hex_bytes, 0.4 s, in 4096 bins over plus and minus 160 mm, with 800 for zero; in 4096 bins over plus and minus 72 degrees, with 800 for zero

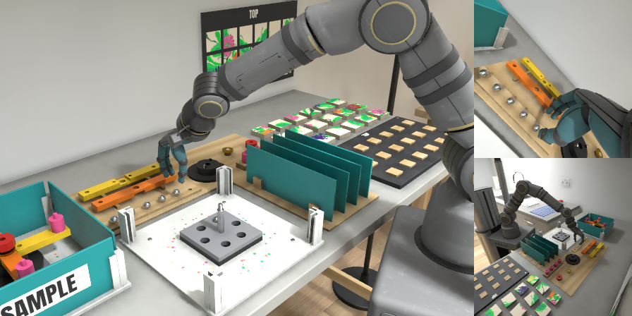R -127 424 806, 0 100 0, -70 0 72, 26, tips 12 20 105, 20 59 106, 6 59 106. Base. Camera 478, 0 43 90, 100 0 0

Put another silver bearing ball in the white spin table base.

7FA8048F7800800800AB6800800800800800800800800800800800800
